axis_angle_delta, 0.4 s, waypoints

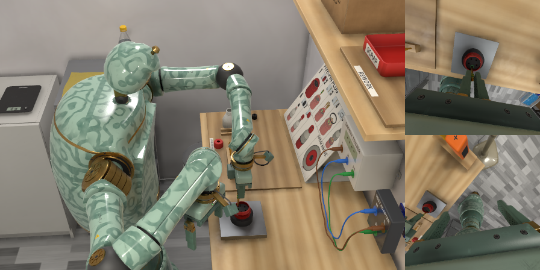R 334 -334 312, 0 0 -100, -50 -87 0, 110. L 429 -43 141, -1 0 -100, 11 -99 0, 9. Base. Camera 386 -1090 1216, -6 78 -63, 100 6 -2

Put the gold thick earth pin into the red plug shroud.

right position: 0.0 0.0 0.0
left position: 0.0 0.0 -3.6; rotation: 0.79 -0.53 -0.32 0.1; gripper: 0.0
base: 0.0 0.0 0.0
